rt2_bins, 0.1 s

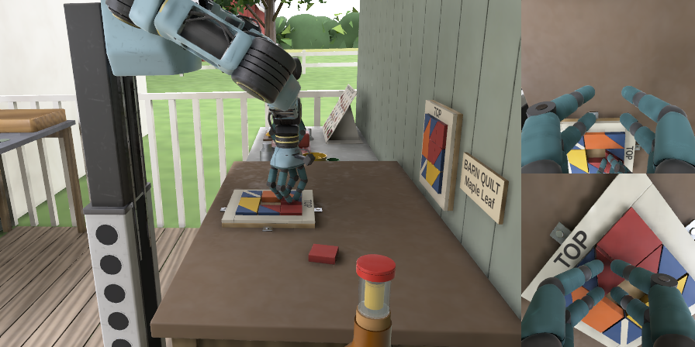R 342 -2 47, 0 0 -100, -72 -69 0, 7, tips 19 -12 129, 19 11 130, -19 10 130, -19 -12 130. L 340 238 131, 0 0 -100, 100 -4 0, 29, tips 18 23 131, 19 -23 131, -19 -23 131, -19 23 131. Base. Camera 365 -1114 446, -8 95 -29, 100 7 -3

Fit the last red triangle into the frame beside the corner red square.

0 129 128 127 128 128 128 255 128 128 128 128 128 128 128 128 128 128 128 128 128 128 128 128 128 128 188 128 128 128 128 128 128 128 128 128 128 128 128 128 128 128
